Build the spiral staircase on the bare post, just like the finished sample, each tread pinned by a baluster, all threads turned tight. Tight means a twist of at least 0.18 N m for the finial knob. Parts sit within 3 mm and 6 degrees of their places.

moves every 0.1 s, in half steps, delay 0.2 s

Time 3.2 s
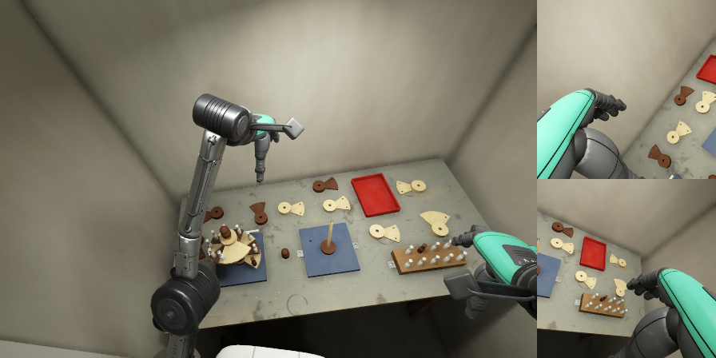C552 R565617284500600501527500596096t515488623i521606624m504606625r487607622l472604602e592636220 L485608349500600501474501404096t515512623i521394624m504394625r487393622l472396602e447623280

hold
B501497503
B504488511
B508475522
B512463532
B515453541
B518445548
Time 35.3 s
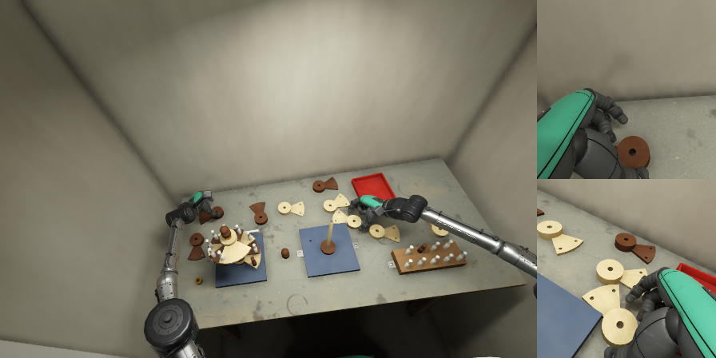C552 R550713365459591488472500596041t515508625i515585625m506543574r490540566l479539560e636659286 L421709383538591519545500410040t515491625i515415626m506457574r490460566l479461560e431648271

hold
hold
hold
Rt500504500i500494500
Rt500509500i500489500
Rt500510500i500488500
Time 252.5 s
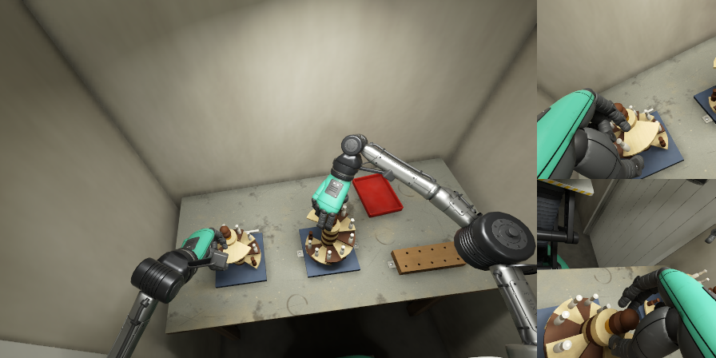C552 R523666340499600500441500419036t515521625i524572625m506572626r490540566l478539559e592633303 L453651311526597503512500401020t515478624i515429625m506457574r490459566l479461559e408638214

R502500500
hold
hold
R498500500500504500500t500503500m500498500
R498500500500508500500t500506500i500496501m500494500
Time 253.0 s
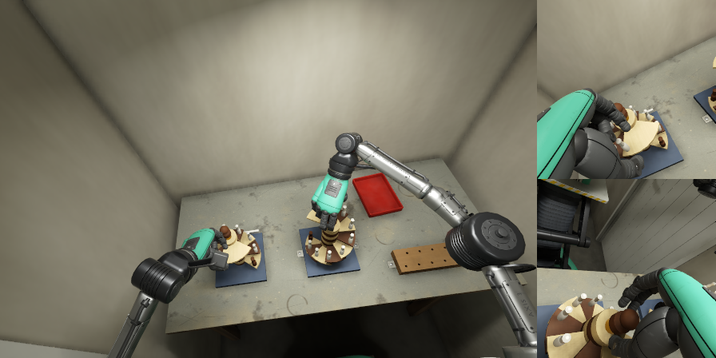C552 R523666340500600500448500415036t515521625i524572625m506572626r490540566l478539559e587632303 L453651310526597503512500401020t515478624i515429625m506457574r490459566l479461559e408638214

R500500500500522500500
R502500500500538500500t500505500i500496500m500494500
R504500500502564500500t500505500i500493500m500494500e583498497
R502498500502588500500t500500499i500493500m500494500
R502498498500600500500t500499500i500494500m500497500
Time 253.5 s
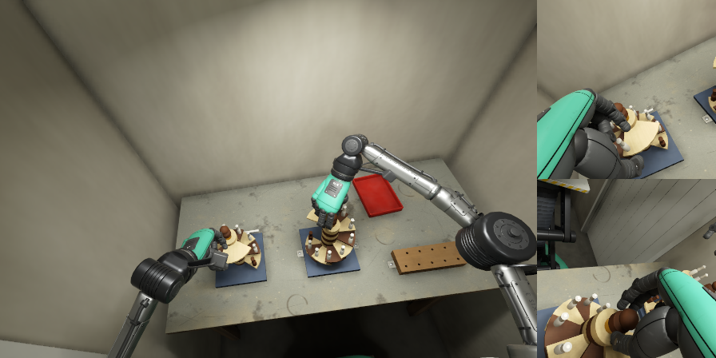C552 R523666340501600500431501428025t515527625i523568626m506565626r490540566l478539559e593632303 L453651310526597503512500401020t515478624i515429625m506457574r490459566l479461559e408638214

R502498498500602500500t501508498i500497499m500496498e594476472
R502498500502602500500t502522494i499491496m499489495r500500497l501501498
R502498502502602502500t504533487i498486494m499483492
R500498500502600502500t504534485i497483493m499481490r500500497l501501497e537444470
R500498500502596500500i497484494m499481491r500500497
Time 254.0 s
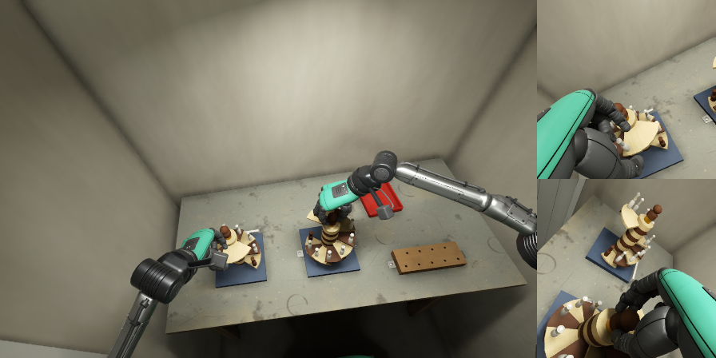C552 R523667340502600500400502509019t515529624i524562625m506564626r490540565l479539558e617628298 L453651310526597503512500401020t515478624i515429625m506457574r490459566l479461559e408638214

R500498500500580500500r500500497l500500498
R500496502500560502500m498480491r500500497l500500498e489458489
R500496502500540502500t503530488i497485495m498482492r500500497l500500498
R502496502500524500500t502523492i498489497m499485494l500501498
R502496502500512498500t502527490i497488496m500484493r500501497l500501498
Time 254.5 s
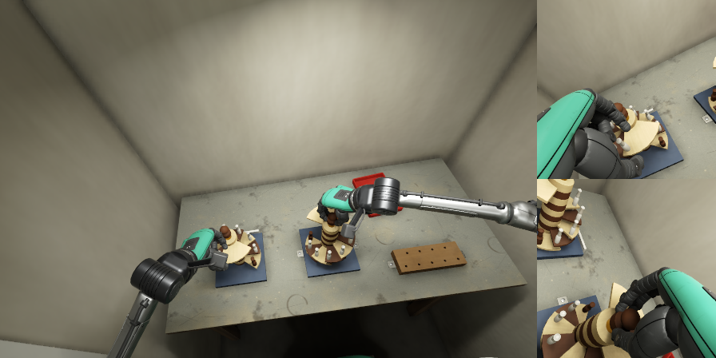C552 R523667340500600500430500572018t515530624i524562625m506564626r490540561l479540555e621615293 L453651310526597503512500401020t515478624i515429625m506457574r490459566l479461559e408638214

Rt502530488i497486495m500483492l500501498
Rt502534486i497484494m499481491l500501498
R502498500r500501499
R502498500500504500500
R502498502500522500500r499501499
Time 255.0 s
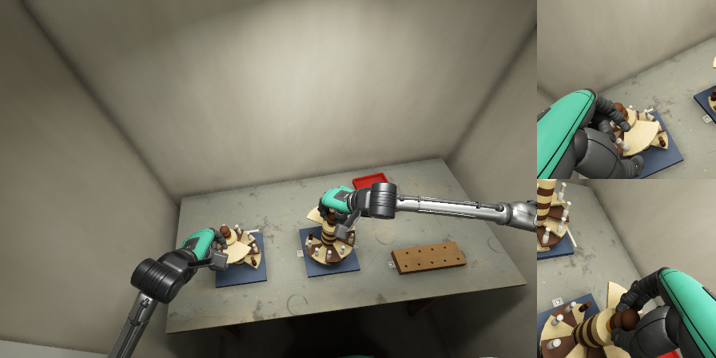C552 R523667340501600501436500577018t516530624i524562625m506564626r490541557l478541552e619612292 L453651310526597503512500401020t515478624i515429625m506457574r490459566l479461559e408638214

R502498502498546500500
R502498500498566500500e460464498
R502498500500574500500t501531487i498485494m500482491r500501499
R502498500500552498500t501525491i498488496m500484493l500500499
R504498500500522498500t505528489i497488496m499482492
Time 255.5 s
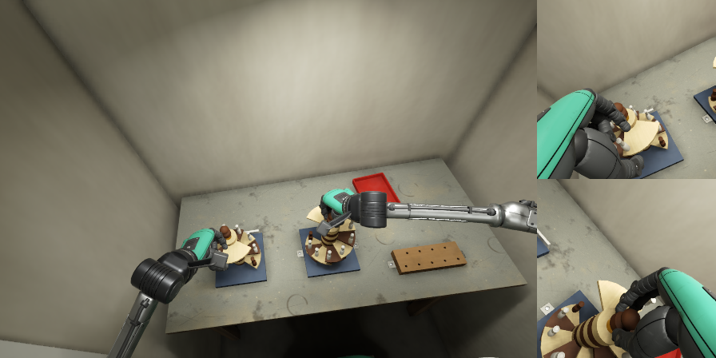C552 R523667340500600500461500592018t515530624i524562625m506564626r490542556l478542551e615608292 L453651310526597503512500401020t515478624i515429625m506457574r490459566l479461559e408638214

Rt508531487i497488495m497479490
Rt510533486i497487495
R504498500498502500500
R504498502498512500500i496486494
R504498502498522500500i496485494
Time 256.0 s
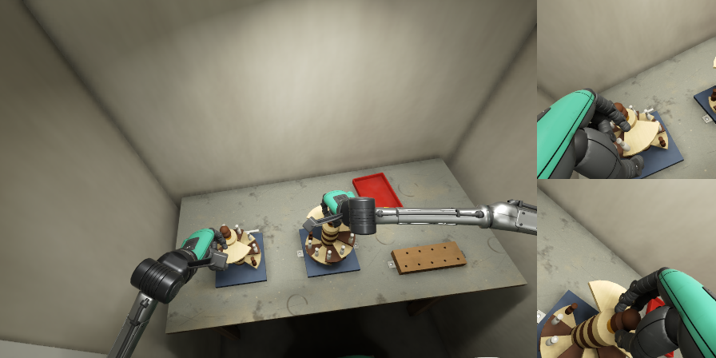C552 R523667340500600501483499599016t511531624i525561625m505563626r490543556l478542550e609605292 L453651310526597503512500401020t515478624i515429625m506457574r490459566l479461559e408638214

R504498500500532500500
R504498500500536500500t511533485e468484499
R506498501498526498500
Rt515533486
hold
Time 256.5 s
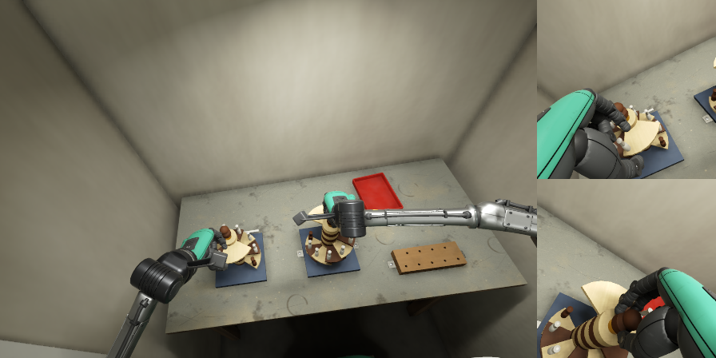C552 R523667340500600501505499600016t507531623i524559625m504564626r490543556l478542550e604603292 L453651310526597503512500401020t515478624i515429625m506457574r490459566l479461559e408638214

Rt516533485
Rt513527490i497489496m501484493
Rt505511498i499496499m501493498
R508498501498504500500t499500500i500501500m499500500
Rt499499500m499501500
Rt500499500i499502500m499502500
R504500498500502500500t500499499i499501499m500503499
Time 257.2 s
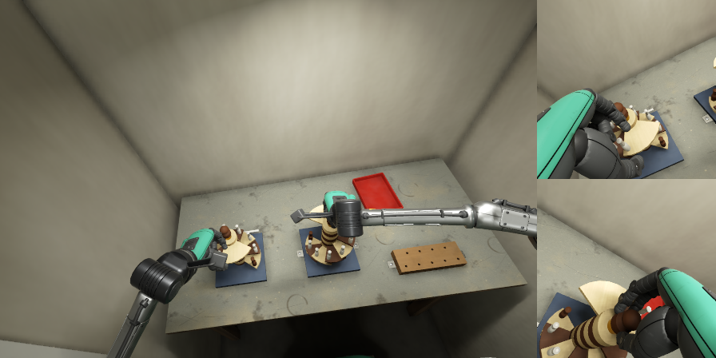C552 R523667340500600501508499600019t507529624i526561625m505565626r490543556l478542550e603603292 L453651310526597503512500401020t515478624i515429625m506457574r490459566l479461559e408638214

R500498498t501495499i499503499m500505499r500500501l500500501
R498478498500498500500t505489500i500511500m501509500r500499504l501499503
R498454500t506489501i500515500m501510500r500497505l501497504
R502430500i499512500m501507500r500498506l500499504
R510420499t503497501i499504501m501503500r500499503l500499502e510476481
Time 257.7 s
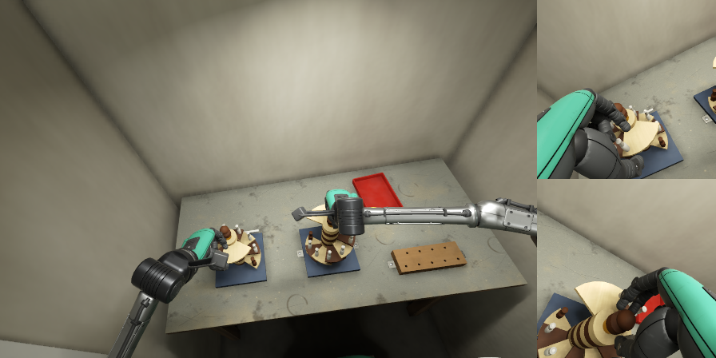C552 R524663341500600501508499600035t510521624i525570625m505572625r490542558l478541552e603602292 L453651310526597503511500401020t515478624i515429625m506457574r490459566l479461559e408638214

R543434497500500504500r500500502l500500502e547482475
R579460496499500508500i500498500r500500502e586498471
R605486497501500512500t501500500l501500502e610516466
R613506496501500512500r500500502e617532460
R613518494501500510500r500500502l501500502e616544454
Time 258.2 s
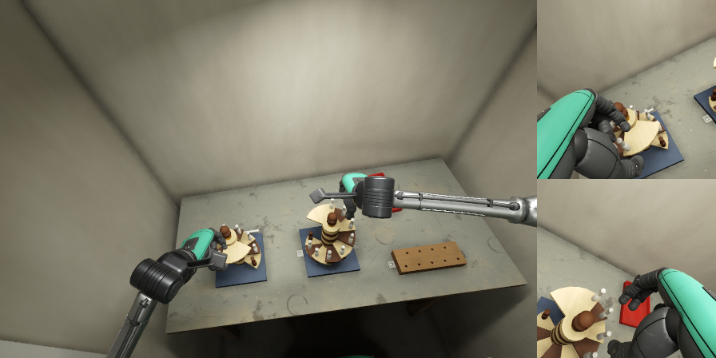C552 R532649340497600501508499600046t514516625i524577626m506577626r490540563l478539556e613598287 L453651310526597503512500401020t515478624i515429625m506457574r490459566l479461559e408638214

R611520494501500510500r500500502l500500502e606550447
R611518496501500510500e599558440
R613518494499500510500l500500501e592566433
R615518494499500510500e582572428
R613518496501500510500e568574427
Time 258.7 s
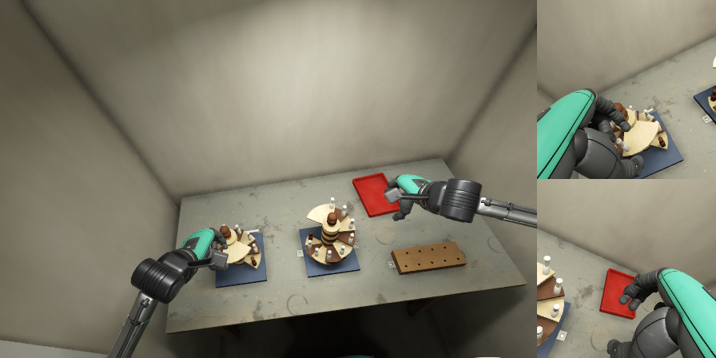C552 R564653339485599502508499600045t515516625i524576625m506577626r490540566l478539559e642610274 L453651310526597503512500401020t515478624i515429625m506457574r490459566l479461559e408638214

R605516495501500510500e556574428
R593516496499500508500e541566436
R571512498499500506500e525546450
R546508499
R524502499500502502500
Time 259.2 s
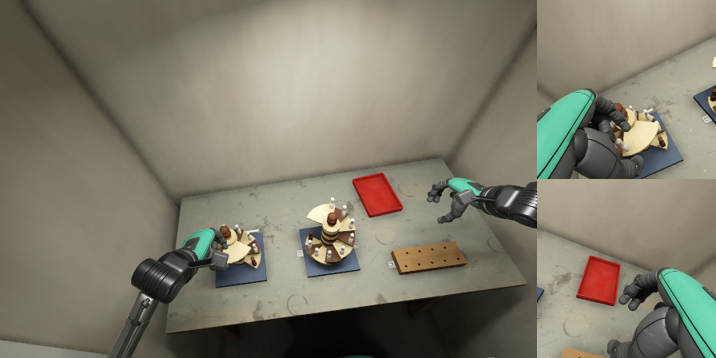C552 R591657338476597502508500600046t515516625i524576625m506577626r490540566l478539559e660629255 L453651310526597503512500401020t515478624i515429625m506457574r490459566l479461559e408638214

R512502499
R506500501500500500500
hold
hold
hold
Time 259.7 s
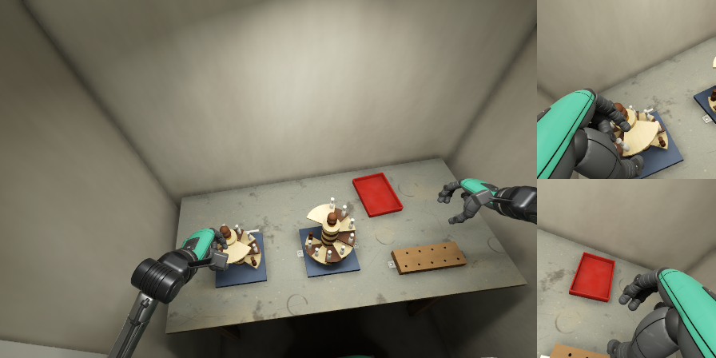C552 R596658338475597502508500600046t515516625i524576625m506577626r490540566l478539559e662634250 L453651310526597503512500401020t515478624i515429625m506457574r490459566l479461559e408638214

hold
hold
hold
hold
hold
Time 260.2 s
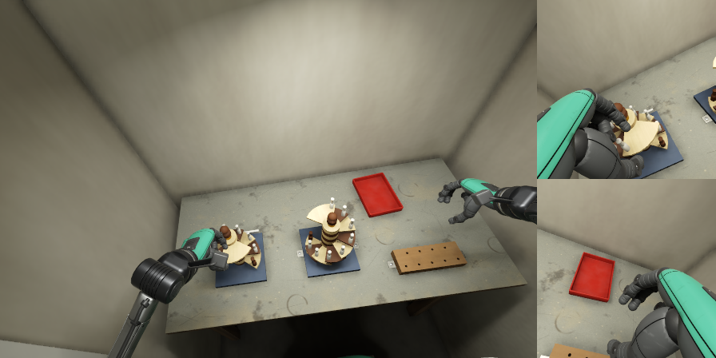C552 R596658338475597502508500600046t515516625i524576625m506577626r490540566l478539559e662634250 L453651310526597503512500401020t515478624i515429625m506457574r490459566l479461559e408638214

hold
hold
hold
hold
hold
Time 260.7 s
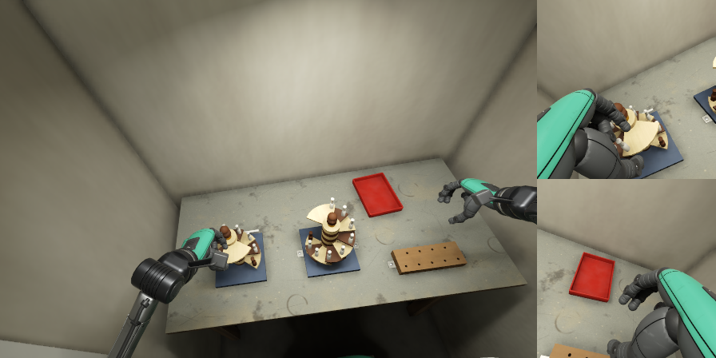C552 R596658338475597502508500600046t515516625i524576625m506577626r490540566l478539559e662634250 L453651310526597503512500401020t515478624i515429625m506457574r490459566l479461559e408638214

done
